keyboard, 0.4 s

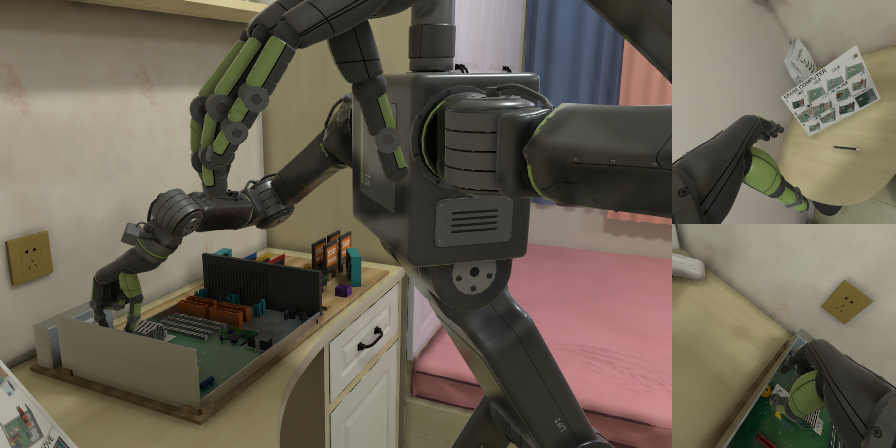R -379 410 929, -5 99 -16, -96 -1 27, 21, tips 15 22 124, 15 72 125, 6 43 74, -10 41 66, -22 39 60. L -18 58 372, -1 100 2, 97 0 24, 96, tips 15 12 123, 21 -106 124, 4 -106 125, -13 -107 122, -28 -104 102. Base. Camera 531, 0 25 97, 100 1 0

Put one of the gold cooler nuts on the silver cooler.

R> a5 f32 s3 e6
